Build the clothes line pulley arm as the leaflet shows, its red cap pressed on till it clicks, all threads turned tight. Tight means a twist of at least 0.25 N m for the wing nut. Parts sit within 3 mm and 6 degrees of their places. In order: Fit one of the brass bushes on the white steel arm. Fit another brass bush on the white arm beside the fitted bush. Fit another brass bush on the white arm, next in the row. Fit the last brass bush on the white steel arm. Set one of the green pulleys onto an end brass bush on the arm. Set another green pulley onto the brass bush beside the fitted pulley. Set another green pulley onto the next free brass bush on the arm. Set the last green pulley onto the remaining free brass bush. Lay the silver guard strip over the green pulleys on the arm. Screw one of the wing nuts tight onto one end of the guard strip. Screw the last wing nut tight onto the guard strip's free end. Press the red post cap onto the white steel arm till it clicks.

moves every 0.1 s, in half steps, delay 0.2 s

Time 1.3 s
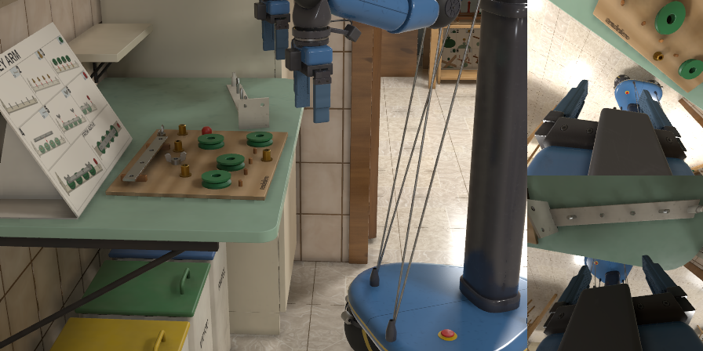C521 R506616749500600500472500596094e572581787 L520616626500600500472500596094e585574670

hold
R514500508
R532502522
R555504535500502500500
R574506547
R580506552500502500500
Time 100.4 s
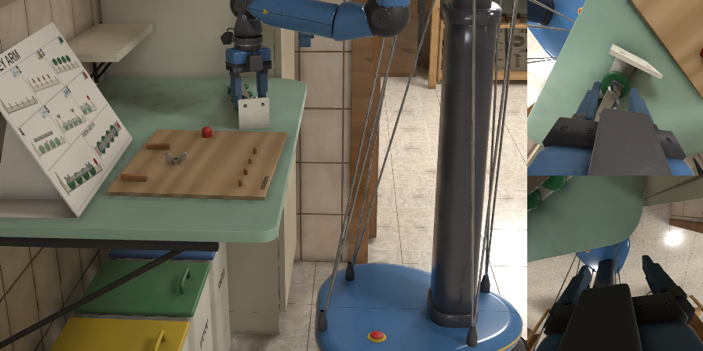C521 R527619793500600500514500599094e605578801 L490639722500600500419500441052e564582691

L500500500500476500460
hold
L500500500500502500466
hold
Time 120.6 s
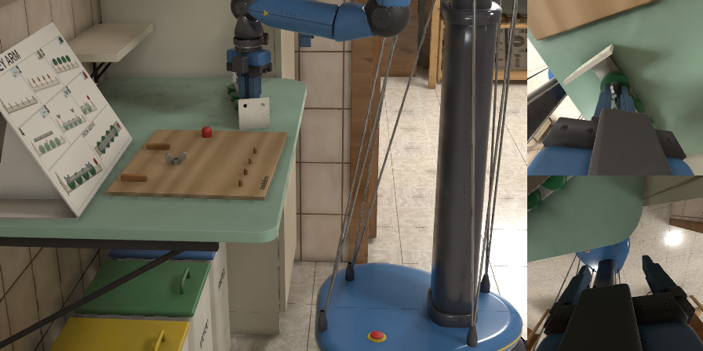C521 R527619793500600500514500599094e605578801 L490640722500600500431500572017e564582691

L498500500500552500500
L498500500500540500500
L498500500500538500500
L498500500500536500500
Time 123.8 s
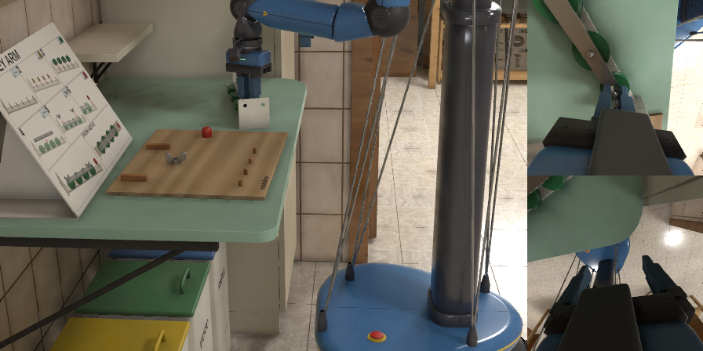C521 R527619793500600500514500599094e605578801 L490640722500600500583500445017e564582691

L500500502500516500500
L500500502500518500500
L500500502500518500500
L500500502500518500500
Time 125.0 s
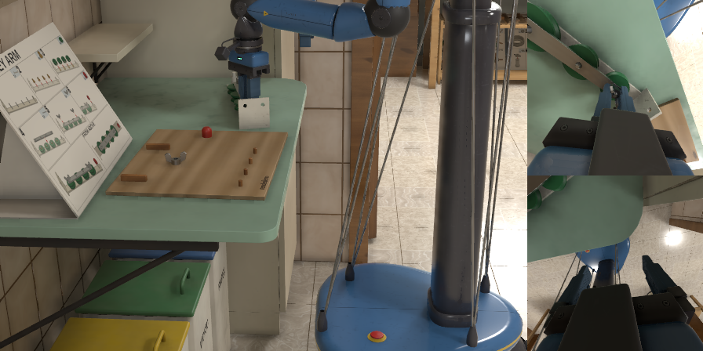C521 R527619793500600500514500599094e605578801 L490640722500600500562500421017e564582691

hold
hold
L500500502500500500535
hold
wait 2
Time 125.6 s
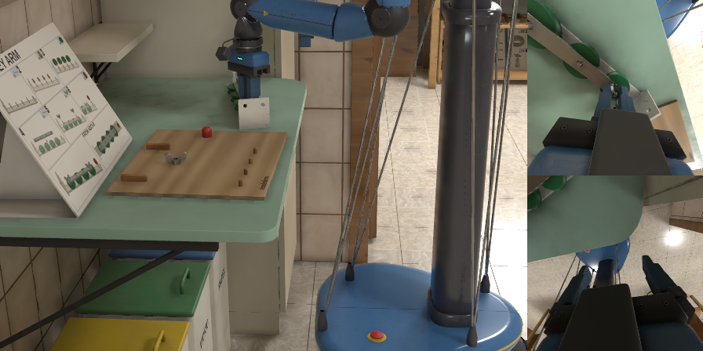C521 R527619793500600500514500599094e605578801 L490640722500600500565500424017e564582691

hold
hold
hold
hold
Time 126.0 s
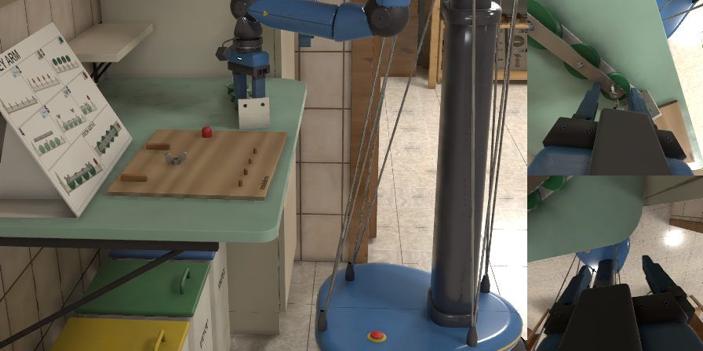C521 R527619793500600500514500599094e605578801 L490640722500600500565500424052e564582691

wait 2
L500476498
L498452492500496500500
L486440466500476500500
L470442438500452500500
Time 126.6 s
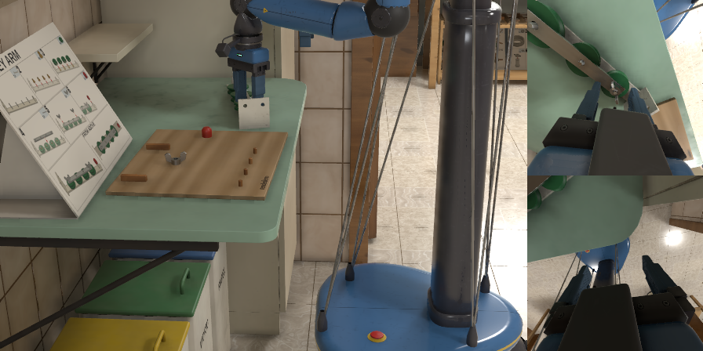C521 R527619793500600500514500599094e605578801 L490635721500600500566500425052e564582691

L460464420500428500500
L458488414500414500497
L460500416500408500500
L462502424498406500500
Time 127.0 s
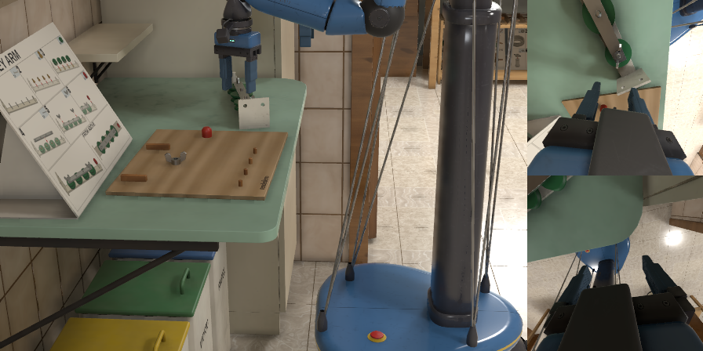C521 R527619793500600500514500599094e605578801 L482627705500600500594500466052e560582692

L466500428498406500500
L468498430498408500492
L468500432500408500500
L468500434500408500496
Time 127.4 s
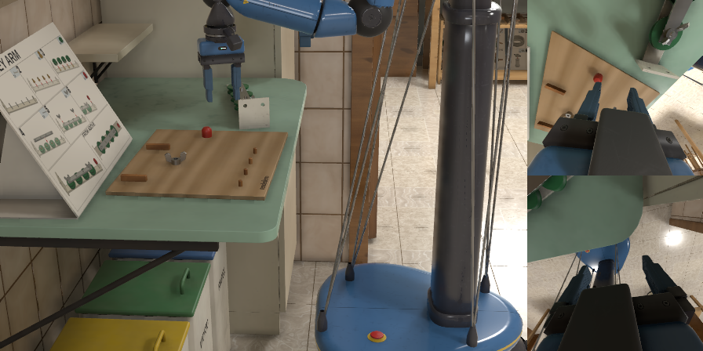C521 R527619793500600500514500599094e605578801 L474627688500600500593500537041e553581690

L468500434498408500500
L468500432498408500497
L468498430500408500500
L466498430500408502500
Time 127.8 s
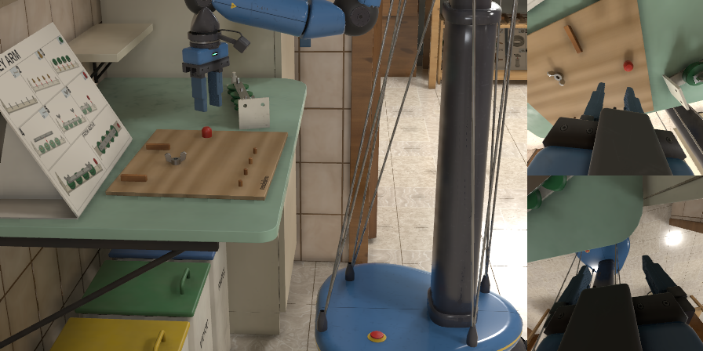C521 R527619793500600500514500599094e605578801 L467627673500600500546500589034e545580687

L464500424498408502500
L462502420498410500500
L462518420500414500500
L464536424500424500500
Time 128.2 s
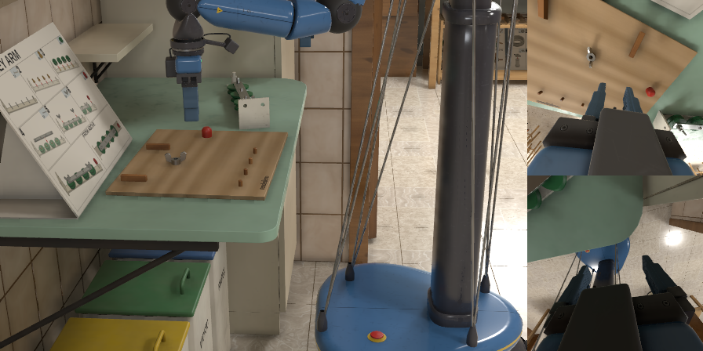C521 R527619793500600500514500599094e605578801 L459627656500600500477500597034e534576681

L478546452500450500500
L492544482498480502500
L498526498498496502500
L500506502
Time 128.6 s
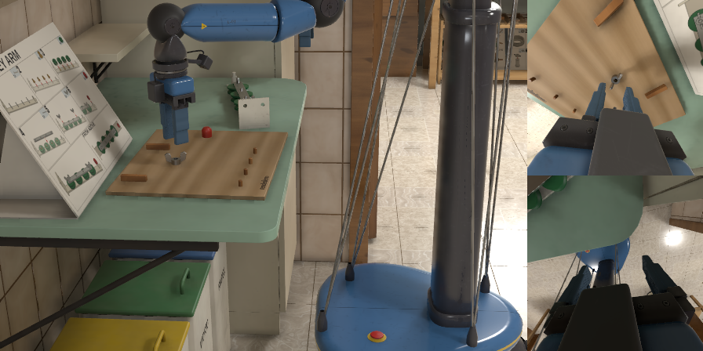C521 R527619793500600500514500599094e605578801 L454637645500600500441500581034e528573675

hold
L502500502500500500500
L500500500
hold
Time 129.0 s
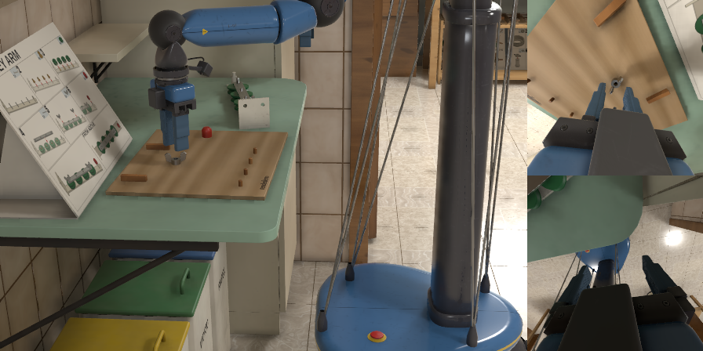C521 R527619793500600500514500599094e605578801 L454637645500600500441500581034e528573675

hold
hold
L498514500500506500500
L496530500500510500500
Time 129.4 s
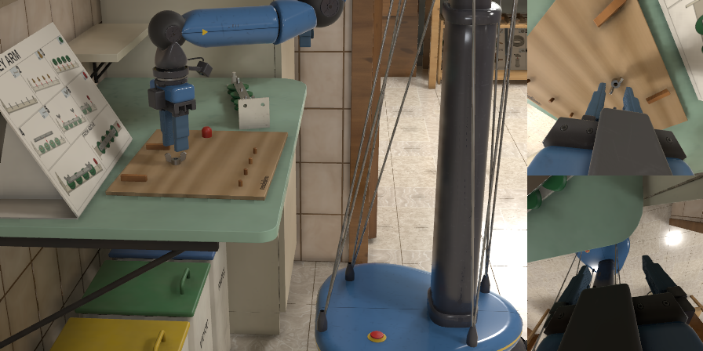C521 R527619793500600500514500599094e605578801 L454638645500600500441500581034e528573675

L496536500
L498532500
L500520500
hold
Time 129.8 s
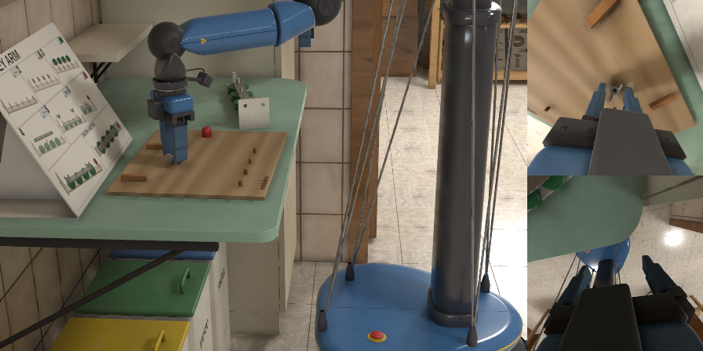C521 R527619793500600500514500599094e605578801 L453645645500600500445500584034e526572675

hold
L502498500500500500475
hold
hold
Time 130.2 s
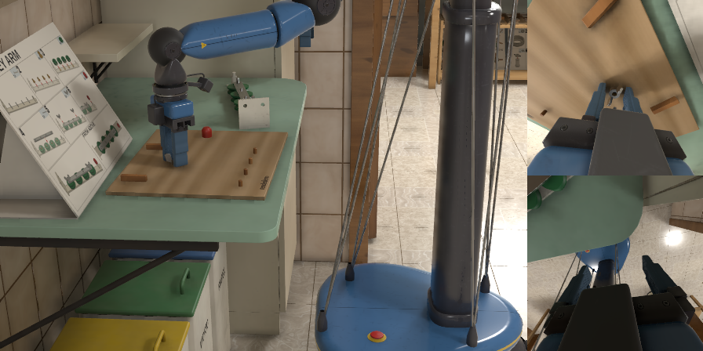C521 R527619793500600500514500599094e605578801 L453645645500600500445500584034e526572675

hold
hold
hold
hold
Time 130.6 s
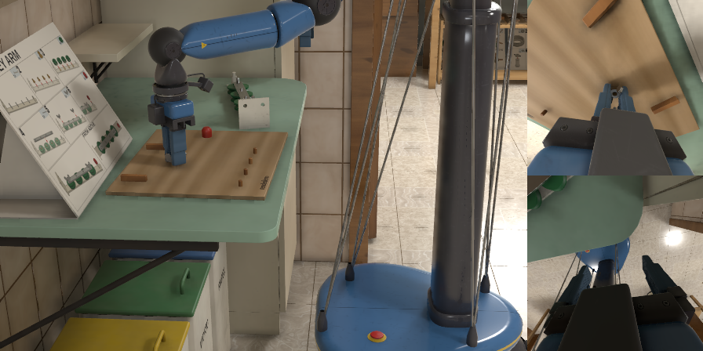C521 R527619793500600500514500599094e605578801 L453645645500600500445500584017e526572675

hold
L500476500
L500448504
L504422518500498500500
L508410538500496500500
L516436574500490500500
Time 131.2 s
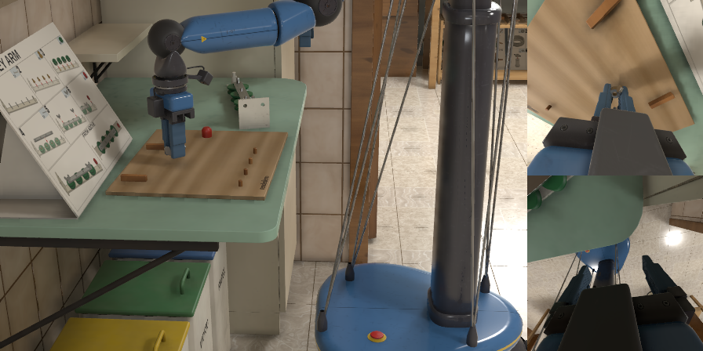C521 R527619793500600500514500599094e605578801 L453638646500600500445500583017e528573676

L523472608500484498500
L527494624500480498500
L527500628502476500500
L529502628502474500500
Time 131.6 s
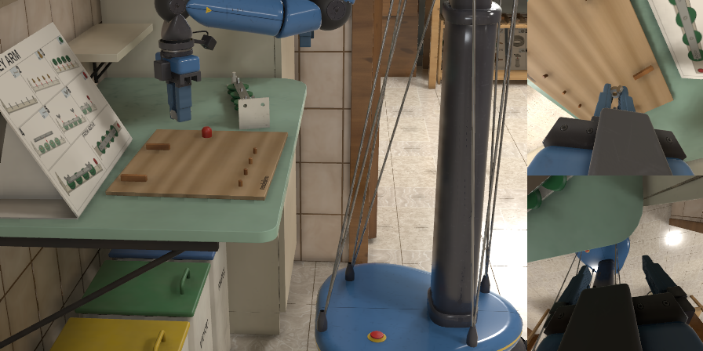C521 R527619793500600500514500599094e605578801 L457626664500600499437501578017e536577685

L529502628502472500500
L527502628502472500500
L527500628502470500500
L527500628502470500500
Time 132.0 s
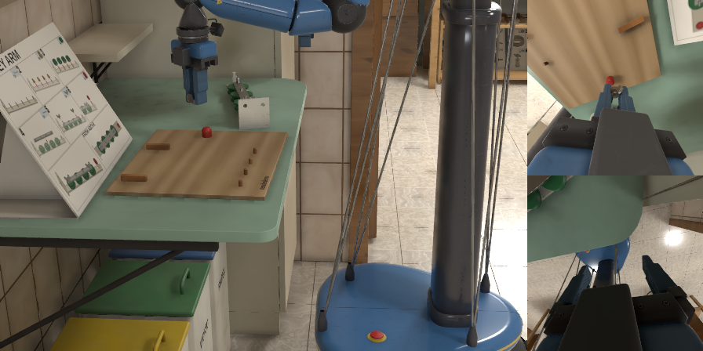C521 R527619793500600500514500599094e604578801 L463626693500600499423500564017e543580692

L527502628502470500500
L527502628502470498500
L527500628500470498500
L527500628500472500500
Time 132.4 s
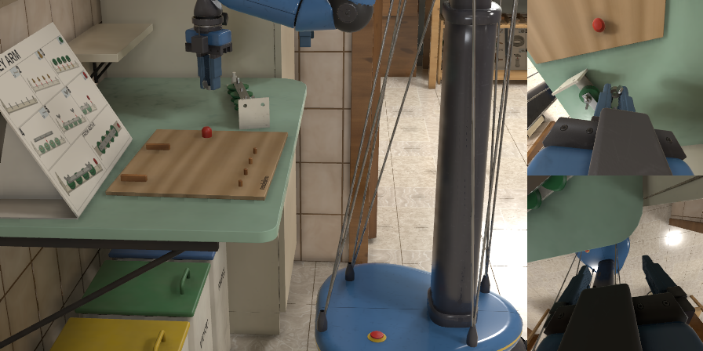C521 R527619793500600500514500599094e605578801 L470626721500600500411500545017e545580698

L527500628502472500500
L527500628502474500500
L527502628502478500500
L525512622502480500500
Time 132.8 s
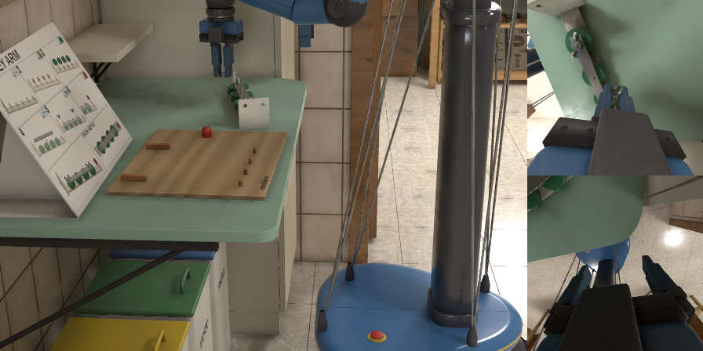C521 R527619793500600500514500599094e605578801 L476626752500600499403500523017e541578707

L521524608502484500500
L514534570502490500500
L508540532
L502526510
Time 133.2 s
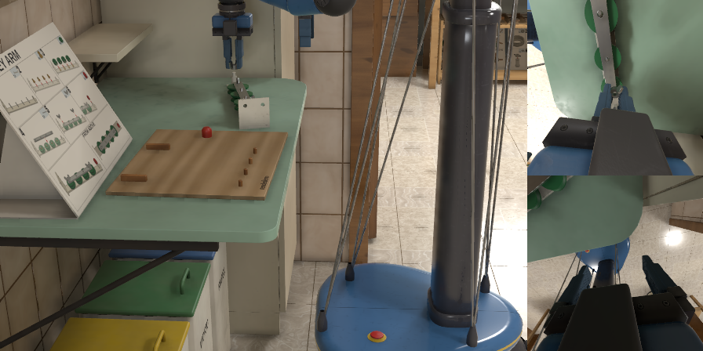C521 R527619793500600500514500599094e605578801 L481630773500600499401500512017e538574718

L500508502
hold
hold
hold
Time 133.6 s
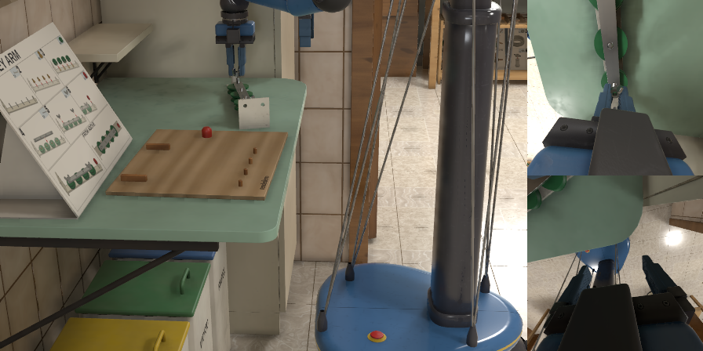C521 R527619793500600500514500599094e605578801 L481635775500600500401500511017e538573719

hold
hold
L500500500
hold
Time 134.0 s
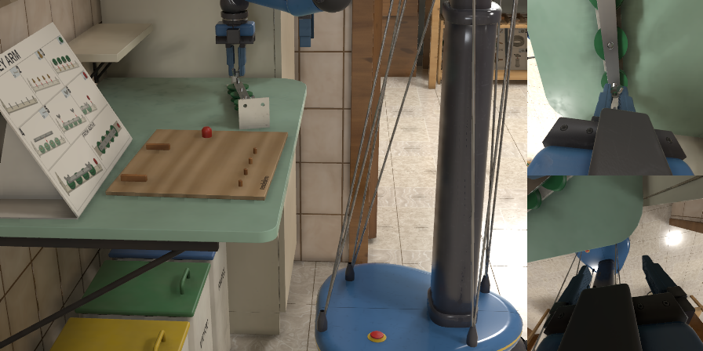C521 R527619793500600500514500599094e605578801 L481635775500600500401500511017e538573719

hold
L500502500
L502506498
L502508498
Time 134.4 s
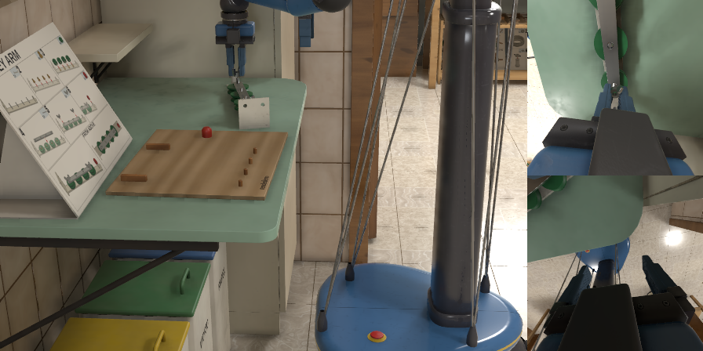C521 R527619793500600500514500599094e605578801 L481635775500600500401500511017e537573719

L502510498
L500512500
L500514500
L500508500
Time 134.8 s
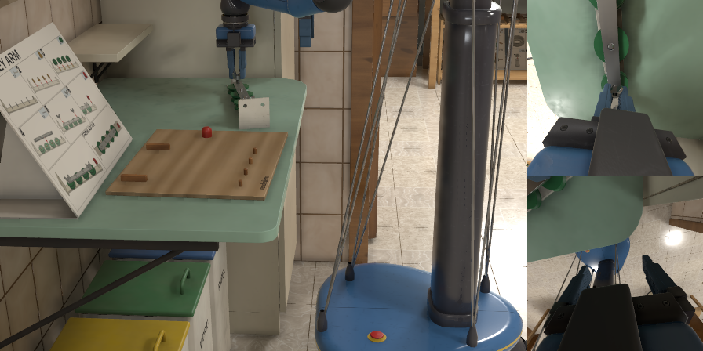C521 R527619793500600500514500599094e605578801 L482638775500600500401500511017e538574718

hold
hold
L500502500500546500500
L500502500500594500500
L500502500500612500500
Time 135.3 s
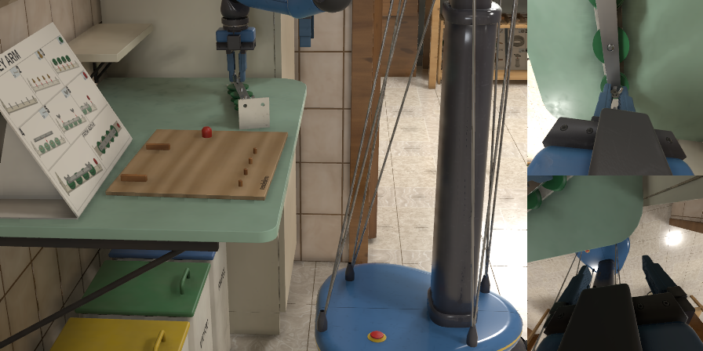C521 R527619793500600500514500599094e605578801 L482639775500600500401500516017e538573719

L500502500500614500500
L500502500500614500500
L500502500500614500500
L500502500500614500500
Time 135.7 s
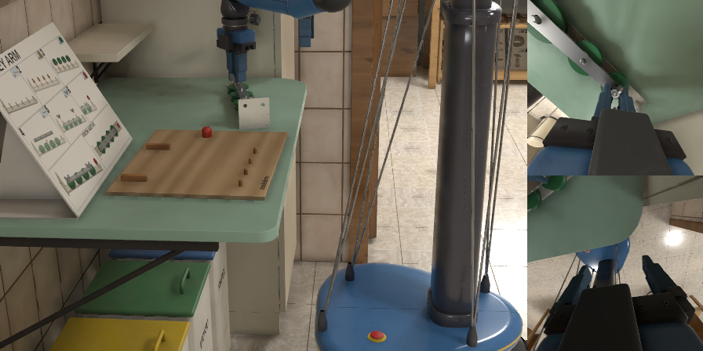C521 R527619793500600500514500599094e605578801 L482639775500600500446500584017e538573719

L500502500500614500500
L500502500500614500500
L500502500500614500500
L500502500500614500500
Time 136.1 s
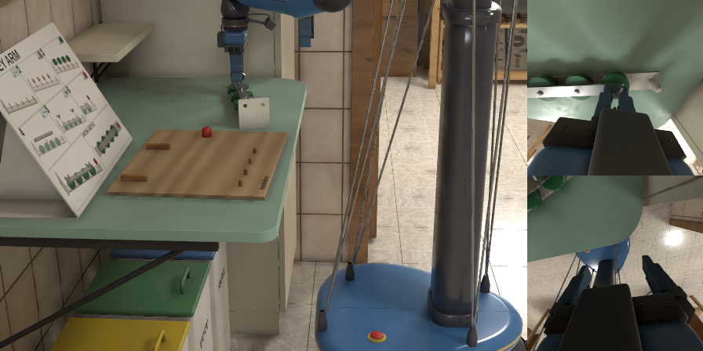C521 R527619793500600500514500599094e605578801 L481639775500600500530500595017e538573719

L500502498500612500500
L500502498500612500500
L500502498500614500500
L500502498500612500500
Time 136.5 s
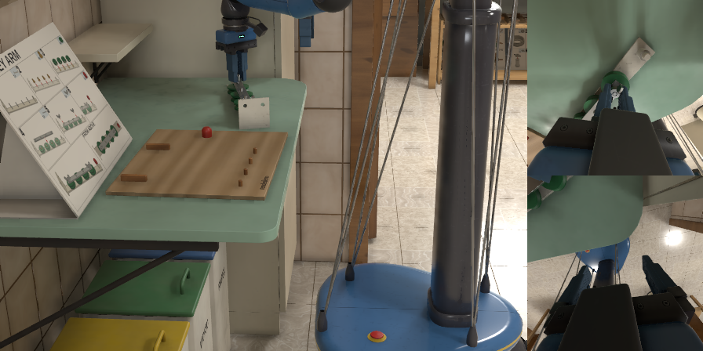C521 R527619793500600500514500599094e605578801 L482639775500600500592500539017e538574718

L500502498500612500500
L500502498500614500500
L500502498500614500500
L500502498500612500500
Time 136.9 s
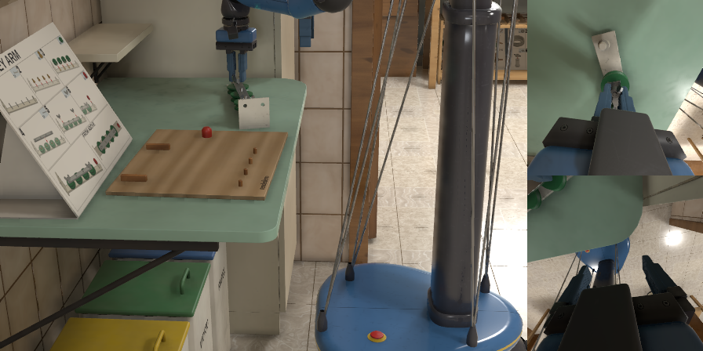C521 R527619793500600500514500599094e605578801 L482639775500600500589500455017e538574718

L500502498500612500500
L498502498500612500500
L498502500500614500500
L498502500500614500500
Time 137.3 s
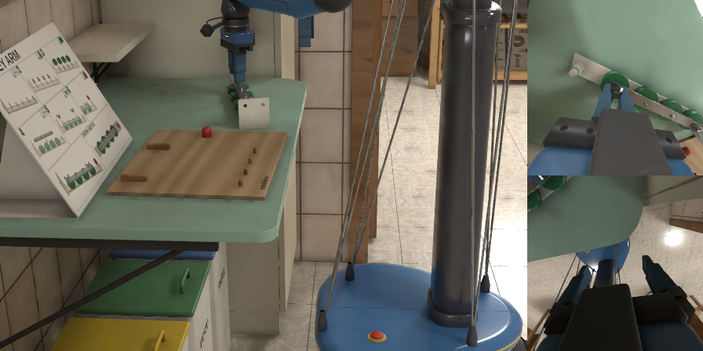C521 R527619793500600500514500599094e605578801 L482639775500600500513500401017e538574718

L498502500500604500535
L498502500500564500500
L498502500500522500500
hold
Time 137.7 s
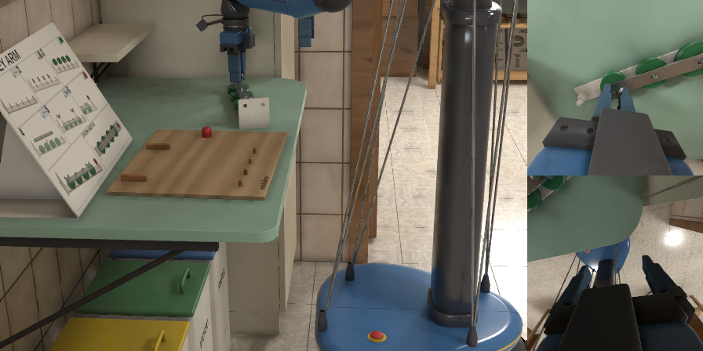C521 R527619793500600500514500599094e605578801 L482639775500600500448500415017e538573719

hold
L502498500
L502498500500492502500
L502498500500450500500
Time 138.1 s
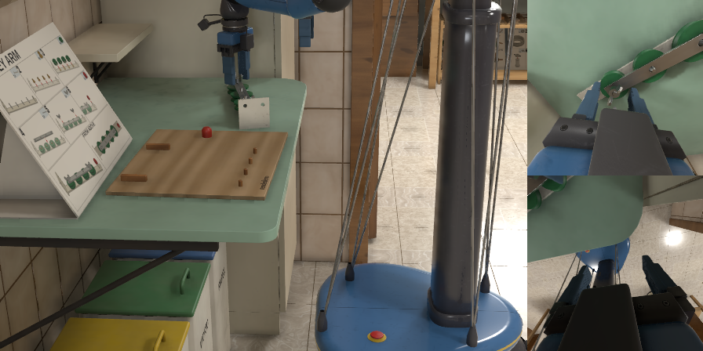C521 R527619793500600500514500599094e605578801 L481639775500600500444500417052e537573719

L500498500500406500500
L498498500500388500500
L500500500500384500500
L500500500500382500500
